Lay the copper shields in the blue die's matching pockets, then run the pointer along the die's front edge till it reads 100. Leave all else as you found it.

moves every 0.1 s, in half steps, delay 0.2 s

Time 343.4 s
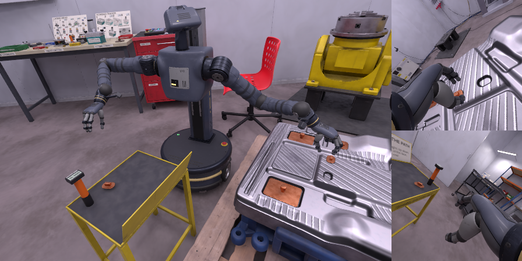C532 R362627473492591460476459412078t515500624i523593626m506593625r490540566l478539560e346578589 L633652432518598488419522554038t515480624i524427626m506427625r490459563l478460558e585634526

L406480455496518495500e502502478
L406478455497518498500l500501501e501502473
L406478455497518498500r500501501e501502466
L406480455497518498500e502502461
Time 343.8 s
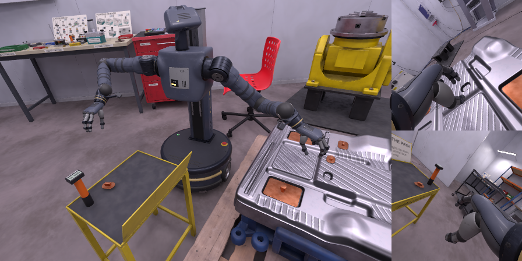C532 R362627473492591460476459412078t515500624i523593626m506593625r490540566l478539560e346578589 L612646422521596481428528564038t515480624i524427626m506427625r490459565l479460559e585635522

L406482455497518498500e501500456
L406480455498518499500
L407480456497518500500
L406480458497518500500
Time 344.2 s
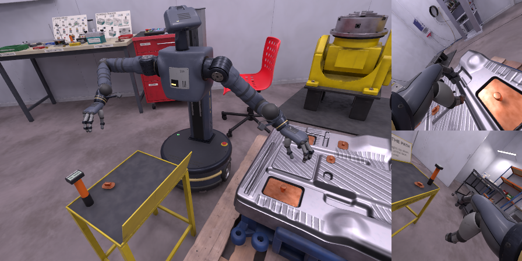C532 R362627473492591460476459412078t515500624i523593626m506593625r490540566l478539560e346578589 L591642411520595477438531572038t515480624i524427626m506427625r490460566l478461560e585635511

L405480459498518499500
L405478459498518499500e495488435
L404478461497518500500e492486435
L403478465497520500500
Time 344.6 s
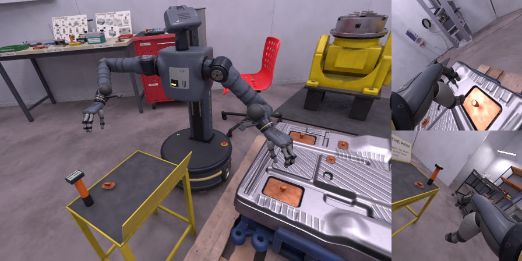C532 R362627473492591460476459412078t515500624i523593626m506593625r490540566l478539560e346578589 L570637402518594473449533579038t515480624i524427626m506427625r490460566l478461560e584633498

L401476471497520500500
L402474477498518499500
L401474481498518499500
L398474484497518500500
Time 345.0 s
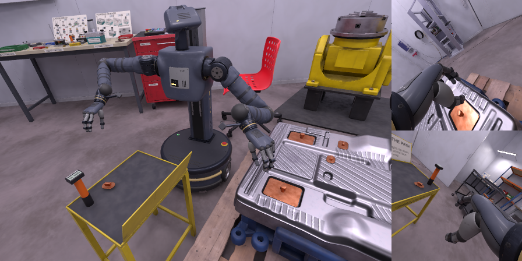C532 R362627473492591460476459412078t515500624i523593626m506593625r490540566l478539560e346578589 L551633395515594469459535585038t515480624i524427626m506427625r490460566l478461560e580632487

L399472490497518500500
L398470494497520500500
L399470500494520501500e448500452
L399470503494518501500
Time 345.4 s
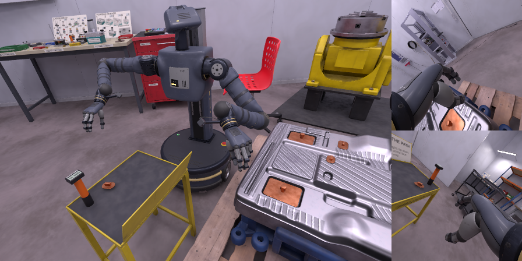C532 R362627473492591460476459412078t515500624i523593626m506593625r490540566l478539560e346578589 L528627391512593466472536589038t515480624i524427626m506427625r490460566l478461560e570633473

L400472506497518500500
L398472507497518500500
L397474509494518501500
L399476510496516499500
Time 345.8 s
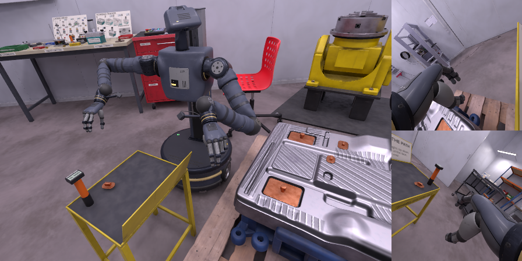C532 R362627473492591460476459412078t515500624i523593626m506593625r490540566l478539560e346578589 L502620392506592461486539591038t515480624i524427626m506427625r490460566l478461560e552633461

L399484510497514500500e428492472
L396490510499514502500e429492478
L396500510502512501500e423494486
L396510510504510501500e421496492
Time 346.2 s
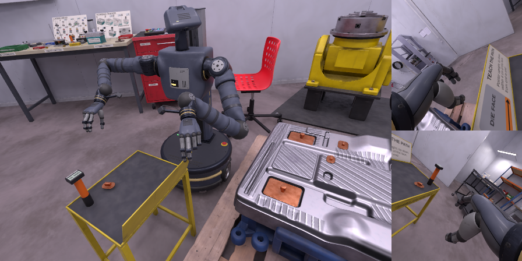C532 R362627473492591460476459412078t515500624i523593626m506593625r490540566l478539560e346578589 L479615394502591458497542591038t515480624i524427626m506427625r490460566l478461560e536632454

L396516510504508501500e421494497
L396518510504506501500e422492500
L397520512507504501500e421490504
L397522512508504499500e420486506
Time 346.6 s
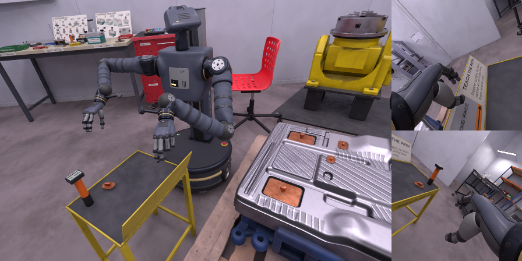C532 R362627473492591460476459412078t515500624i523593626m506593625r490540566l478539560e346578589 L458617396499592461503539592038t515480624i524427626m506427625r490460566l478461560e522631453

L397522512510504500500e420482509
L399526510510504500500
L399526510512502501500
L399528510513502500500e430454502
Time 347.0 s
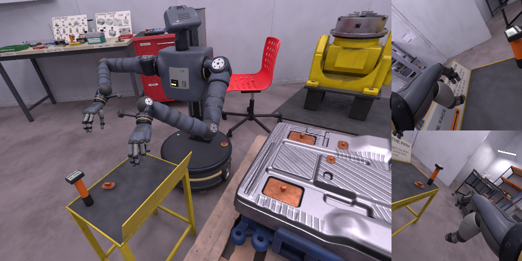C532 R362627473492591460476459412078t515500624i523593626m506593625r490540566l478539560e346578589 L432623398499595468506532595038t515480624i524427626m506427625r490460566l478461560e500626455

L399532510513502500500e441436488
L405536508514502501500e442430490
L414538507514502501500e443436502
L428538505514502501500e445442508
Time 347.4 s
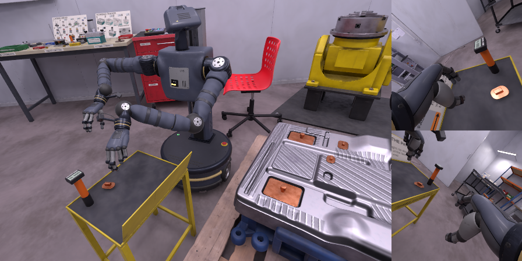C532 R362627473492591460476459412078t515500624i523593626m506593625r490540566l478539560e346578589 L410630401499597477507523597038t515480624i524427626m506427625r490460566l478461560e485613455

L449540504512502501500e459460511
L469540501509500502500e471474511
L486536499e488488506
L496524499e497498500
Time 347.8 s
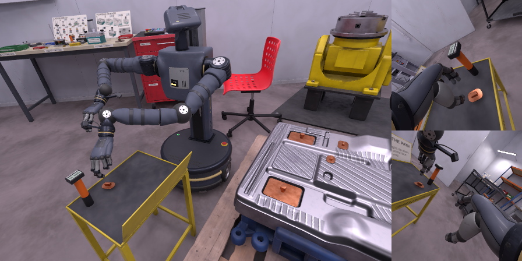C532 R362627473492591460476459412078t515500624i523593626m506593625r490540566l478539560e346578589 L396639402500599487508513599038t515480624i524427626m506427625r490460566l478461560e475603457

L500514500e504502498
hold
hold
hold
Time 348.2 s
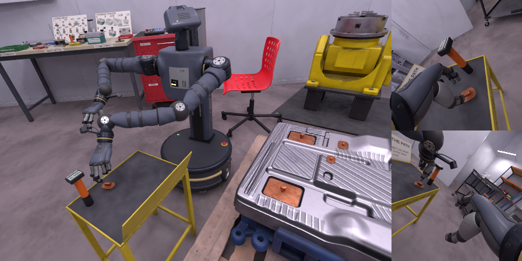C532 R362627473492591460476459412078t515500624i523593626m506593625r490540566l478539560e346578589 L394643402499599488508512599038t515480624i524427626m506427625r490460566l478461560e474603458

L503516500500502500500t500496500i500505500m500504500
L504532498t500495500i500506500m500505500e506504495
L504540498501502498500t500495500i500506500m500505500e508498493
L501536498t500496500i500506500m500505500e504498498
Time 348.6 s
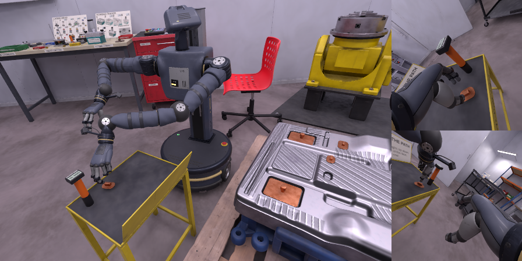C532 R362627473492591460476459412078t515500624i523593626m506593625r490540566l478539560e346578589 L395647402499599488509512599032t515477624i524430626m506430625r490460566l478461560e475604457

L502530501t500496500i500506500m500505500e502502501
L502520501t500496500i500506500m500505500e500500500
L500510500t500496500i500506500m501505500
Lt500496500i500506500m501505500
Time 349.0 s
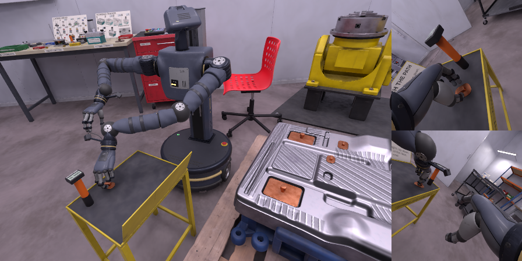C532 R362627473492591460476459412078t515500624i523593626m506593625r490540566l478539560e346578589 L395654402499599488510512599020t515472624i524437626m506436625r490460566l478461560e475604457

Lt500496500i500506500m500505500
Lt500495500i500506500m500505500
Lt500501500i500506500m500506500
Li500503500m500506500
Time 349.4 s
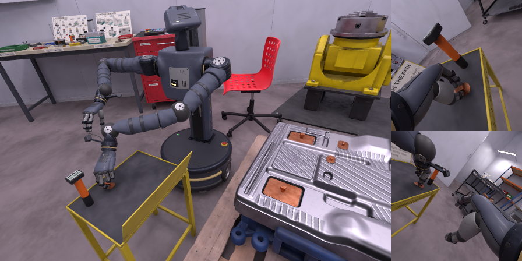C532 R362627473492591460476459412078t515500624i523593626m506593625r490540566l478539560e346578589 L395654402499599488510512599011t515469625i524444626m506442626r490460566l478461560e475604457

Li499502499m500506500
Lt500493499i499504499m500501499
Lt501488497i499505498m500501498r500499498l501500499
Lt501484496i499507498m499503497r500500497l501500497
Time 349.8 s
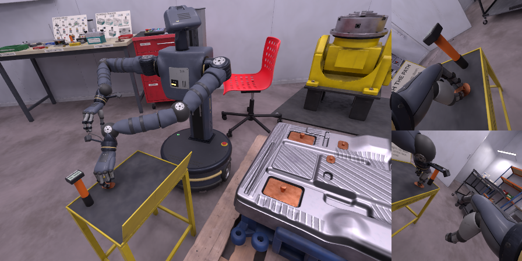C532 R362627473492591460476459412078t515500624i523593626m506593625r490540566l478539560e346578589 L395654402499599488510512599010t515471625i524446626m507446626r490460566l478461560e475604457

L500498500i498508497m499505497
L500484500m499506497r500500497e506486492
L503466500499500502500r500500497l501499497e513476480
L520448497494500501500e533476464
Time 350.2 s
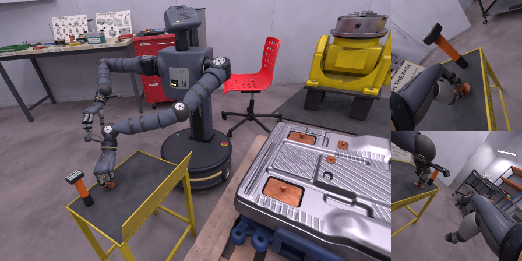C532 R362627473492591460476459412078t515500624i523593626m506593625r490540566l478539560e346578589 L395653402499599489510511599007t514468624i524446626m506445625r490460563l479461557e475603456

L540440498490500500500r500500497e553484455
L562436495486500502500r500499497l500500498e576490448
L580436494486498502500e589492447
L592440493486498502500r500499498l500500498e595492452
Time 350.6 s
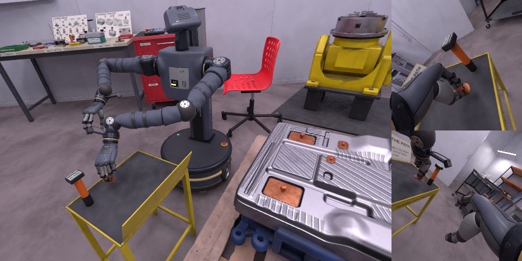C532 R362627473492591460476459412078t515500624i523593626m506593625r490540566l478539560e346578589 L401642402499598483510517598007t514468624i524446626m506445625r490460560l479460554e482599450

L597446492486498502500e597490459
L599450490487498500500
L599452490487498500500r499499499l500499499
L601454490487498500500
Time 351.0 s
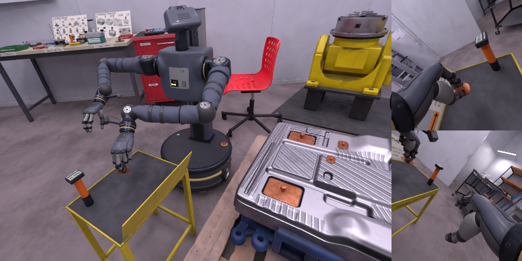C532 R362627473492591460476459412078t515500624i523593626m506593625r490540566l478539560e346578589 L421630400497596471508529595007t514468624i524446626m506445625r490459558l479460552e503598439

L601456490490498500500e594482487
L601458490490496500500t502487496r500499499l500499499
L603458488490496500500
L604462490493496499500
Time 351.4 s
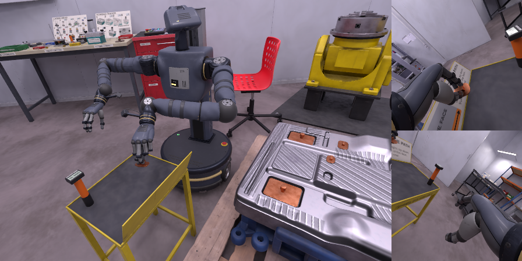C532 R362627473492591460476459412078t515500624i523593626m506593625r490540566l478539560e346578589 L443620398497593463507537593007t514468624i524446626m506445625r490458557l478459552e524595435

L604468490493494499500e594480512
L605478488494492501500e594482519
L607486486497490500500e593486527
L607498486498488499500e588492533
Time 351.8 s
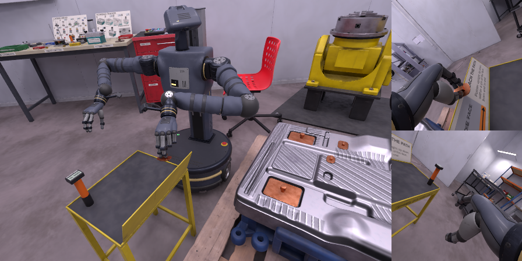C532 R362627473492591460476459412078t515500624i523593626m506593625r490540566l478539560e346578589 L469612395499590457502543590007t514468624i524446626m506445625r490457556l478458551e551591438

L607508486501488498500e586492539
L604518487503486500500e581492542
L603522488504484501500e574490545
L604524490506482499500e566490546
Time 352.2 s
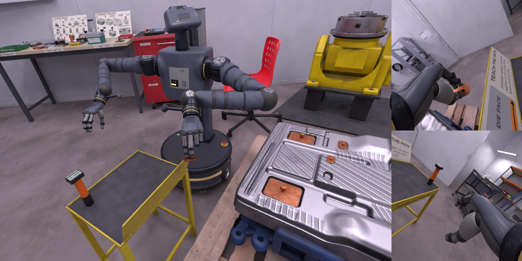C532 R362627473492591460476459412078t515500624i523593626m506593625r490540566l478539560e346578589 L490613392503590457495543590007t514468624i524446626m506445625r490457556l478458551e566589444

L603526491506482499500e562488548
L603528494504482501500e561484552
L604530497504480501500e555484553
L603530501506480502500e552478553
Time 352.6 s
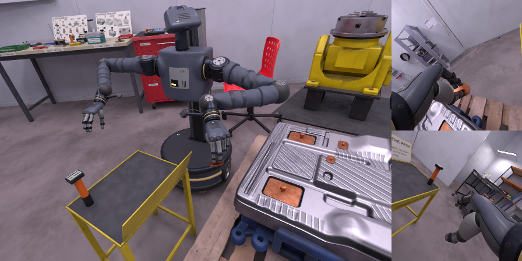C532 R362627473492591460476459412078t515500624i523593626m506593625r490540566l478539560e346578589 L513619390508592461483540590007t514468624i524446626m506445625r490457556l478458551e581587455

L604528507504482501500
L601526513504482501500
L601526517504482501500
L604526520504480501500
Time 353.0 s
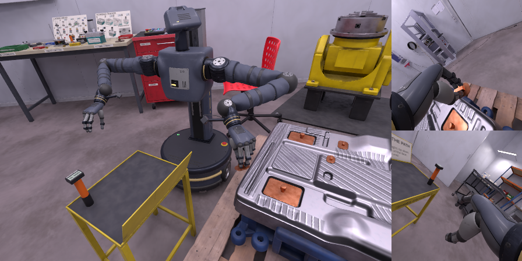C532 R362627473492591460476459412078t515500624i523593626m506593625r490540566l478539560e346579589 L537626391512593466470536588007t514468624i524446626m506445625r490457556l478458551e593582467

L602526521504480501500
L601524523503482500500
L602526526502482501500
L600526527503482502500
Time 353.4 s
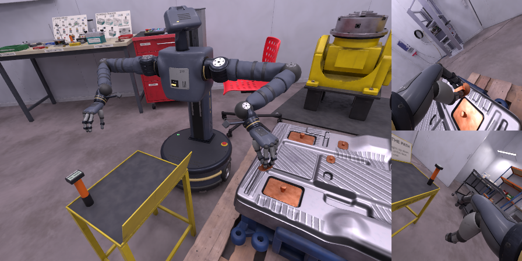C532 R362627473492591460476459412078t515500624i523593626m506593625r490540566l478539560e346579589 L560632396516594471457533584007t514468624i524446626m506445625r490457556l478458551e601576480

L600524527504482501500
L600524527504482501500
L602526526505482504500
L602526526505482504500
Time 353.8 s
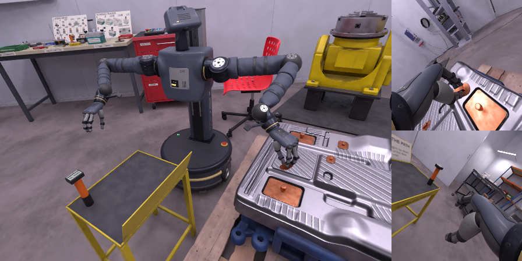C532 R362627473492591460476459412078t515500624i523593626m506593625r490540566l478539560e346579589 L582638402518595475445531578007t514468624i524446626m506445625r490457556l478458551e605569492

L600526527505480504500
L600528527506480505500
L599530526505482506500
L599532526507482508500
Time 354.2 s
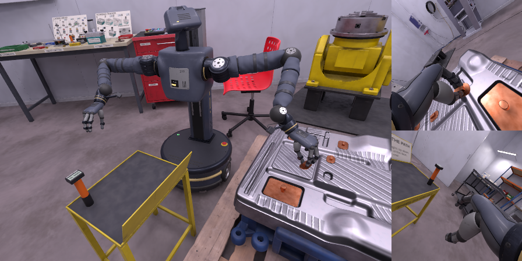C532 R362627473492591460476459412078t515500624i523593626m506593625r490540566l478539560e346579589 L608645409518597483432525569007t514468624i524446626m506445625r490457556l478458551e607563500

L597536525507482508500
L587538522507484508500
L572540518507488508500
L553542513506490505500t503487496
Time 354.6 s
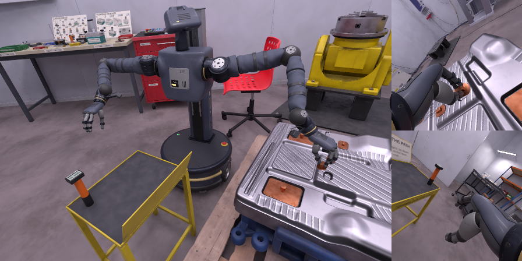C532 R362627473492591460476459412078t515500624i523593626m506593625r490540566l478539560e346579589 L627653414514598489423518561007t514468624i524446626m506445625r490457556l478458551e607562501

L534542509505492504500
L515534504
L503524502500498500500
L500512500
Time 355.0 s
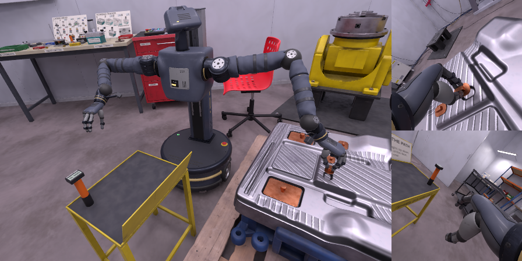C532 R362627473492591460476459412078t515500624i523593626m506593625r490540566l478539560e346579589 L637663417510599494418512556007t515468624i524446626m506445625r490457556l478458551e606566495

L500502500
hold
hold
L500502500500494500500
L498508499502490501500
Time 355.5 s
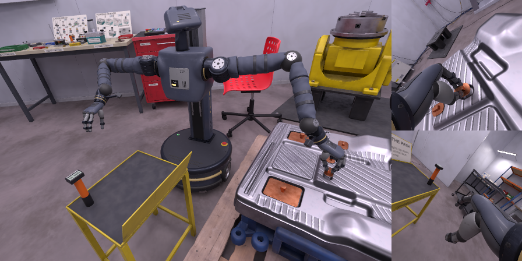C532 R362627473492591460476459412078t515500624i523593626m506593625r490540566l478539560e346579589 L637665417510599494418512556007t515468624i524446626m506445625r490457556l478458551e606567494

L500512497502490501500
L501512498500492500500
L500512500
L499512502500498500500
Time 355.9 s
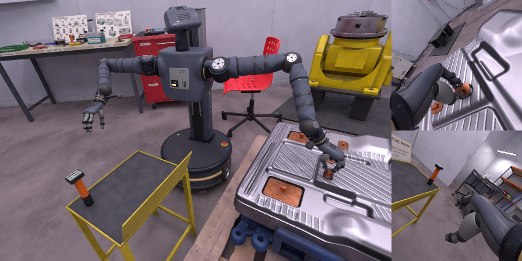C532 R362627473492591460476459412078t515500624i523593626m506593625r490540566l478539560e346579589 L637667417510599495415511551007t515468624i524446626m506445625r490457556l478458551e605569492

L498510499
L500508500
hold
hold
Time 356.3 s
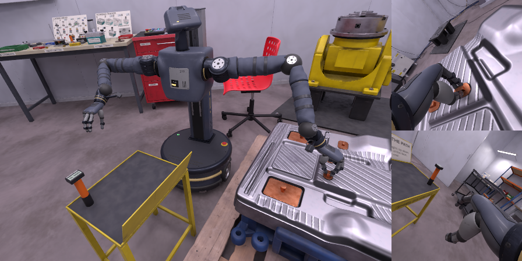C532 R362627473492591460476459412078t515500624i523593626m506593625r490540566l478539560e346579589 L637669416510599495414511549007t515468624i524446626m506445625r490457556l478458551e605570490

hold
R504494485 Lt502490498i499506498m500504498
R507488468 Lt500497499i500502499m500501499
R512482449503502500500 L500498500t500501500i500499500m500499500
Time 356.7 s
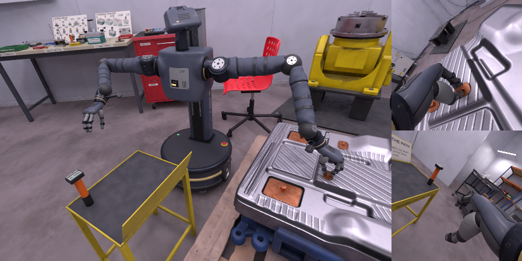C532 R362627472492591460476459412078t515500624i523593626m506593625r490540566l478539560e346579588 L637670417510599495414511549007t515468624i524446626m506445625r490457556l478458551e605570490

R514476433506506499500 L500496500t500502500i500498500m500498500
R519470416506506499500 L500496500t500503500i500497500m500497500
R523466404506508499500e490488379 L498492499t500504500i500496500m500496500
R523464399507510498500 L498480499t500511500i500485500m500487500r500500503l500501504
